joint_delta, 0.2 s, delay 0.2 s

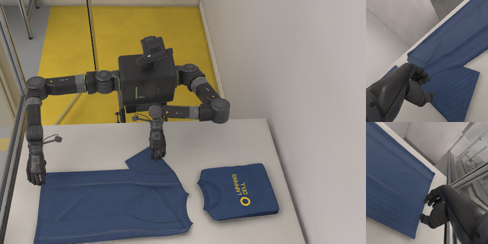R joints 104 92 -89 96 83 -54 11, 491 -547 868, 6 0 -100, 99 -9 6, 30, tips 15 24 124, 21 69 125, 4 69 125, -13 70 122, -28 72 109. L joints 110 17 -93 123 57 -93 100, 435 -25 875, 6 -1 -100, -99 10 -6, 30, tips 15 -24 124, 21 -69 125, 4 -69 125, -13 -70 121, -28 -72 109. Torso joints 167. Base. Camera 1558 -227 2465, -62 19 -76, 20 98 8

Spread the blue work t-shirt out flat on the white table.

R487543488549495497508499t500500500i500500500m500500500r500500500l500500500 L475455489552504457587499t500500500i500500500m500501500r500500500l500500500 B500500500
